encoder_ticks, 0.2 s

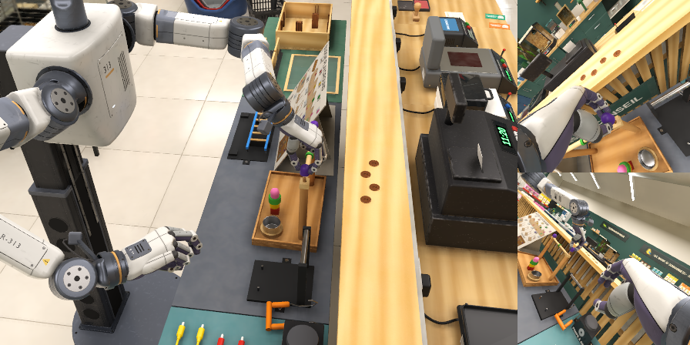R joints 35 114 -73 113 33 45 45, 398 -421 1112, 49 42 -77, 59 49 64, 30, tips 15 24 124, 24 69 125, 7 69 125, -10 41 66, -21 39 60. L joints 82 9 -85 86 47 -85 77, 602 -65 1071, -1 0 -100, -100 0 1, 15, tips 15 -32 124, 25 -63 125, 6 -62 125, -10 -43 56, -22 -42 51. Torso joints 794. Camera 659 -1074 1887, -13 76 -64, 99 15 -2
2441,3349,1213,3335,2421,2557,2561,30,15,24,124,24,69,125,7,69,125,-10,41,66,-21,39,60,2985,2147,1081,3027,2577,1082,2928,15,15,-32,124,25,-63,125,6,-62,125,-10,-43,56,-22,-42,51,794

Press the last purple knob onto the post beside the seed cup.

2441,3349,1212,3335,2422,2557,2561,31,15,24,124,24,69,125,6,69,125,-10,41,66,-21,39,60,2980,2148,1077,3026,2568,1089,2932,0,17,-53,116,22,-51,121,6,-52,120,-11,-43,56,-21,-42,51,794
